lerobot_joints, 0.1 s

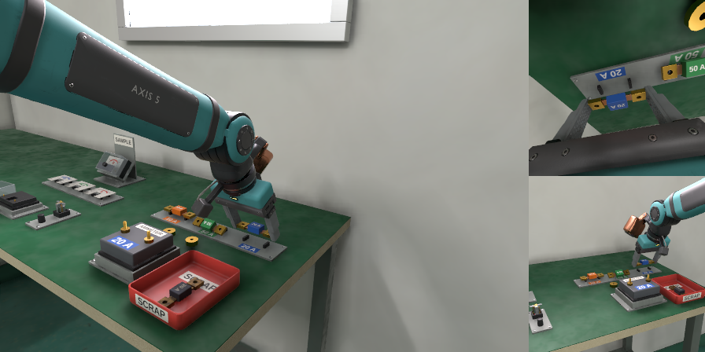R joints 16 8 106 -1 39 3, 781 -207 43, 43 -14 -89, 30 95 0, 83. Camera 163 -385 359, 92 24 -31, 27 -96 4
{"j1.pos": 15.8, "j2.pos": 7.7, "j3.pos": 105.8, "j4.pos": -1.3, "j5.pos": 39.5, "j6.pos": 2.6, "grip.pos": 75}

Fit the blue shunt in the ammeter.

{"j1.pos": 14.5, "j2.pos": 4.9, "j3.pos": 104.2, "j4.pos": -1.9, "j5.pos": 43.9, "j6.pos": 4.2, "grip.pos": 67}
